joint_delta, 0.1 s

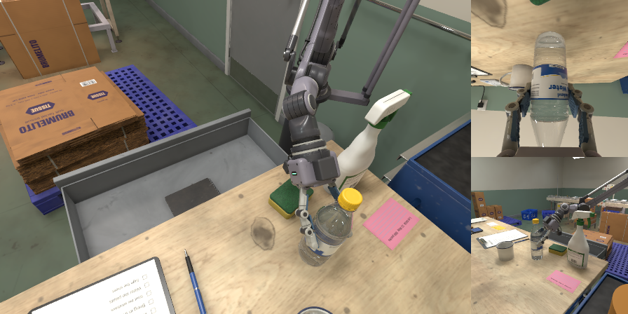R joints 8 31 124 39 53 -53, 652 23 1000, 66 41 -63, -52 85 0, 59. Camera 899 -122 1430, -66 -10 -74, -21 98 6

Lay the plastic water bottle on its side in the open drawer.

R501485471494498497493
